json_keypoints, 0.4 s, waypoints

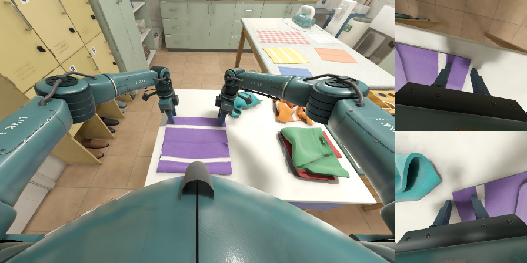R 574 -108 836, -8 14 -99, -99 6 8, 46. L 585 116 836, -9 -12 -99, 99 -6 -8, 46. Base. Head 0 52. Camera 104 0 1333, 62 0 -78, 0 -100 0
{"right": {"points": [583.0, -124.9, 954.3, 606.7, -110.3, 833.0, 541.1, -106.3, 838.6]}, "left": {"points": [595.7, 130.1, 954.4, 617.4, 113.8, 833.0, 552.0, 117.8, 838.5]}, "base": [0.0, 0.0, 0.000], "head": [-0.001, 0.901]}

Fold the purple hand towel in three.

{"right": {"points": [581.5, -123.2, 950.9, 597.3, -109.3, 829.5, 541.8, -106.3, 835.5]}, "left": {"points": [592.6, 129.8, 952.0, 607.4, 113.9, 830.9, 553.2, 117.2, 836.1]}, "base": [-0.1, -0.2, 0.000]}
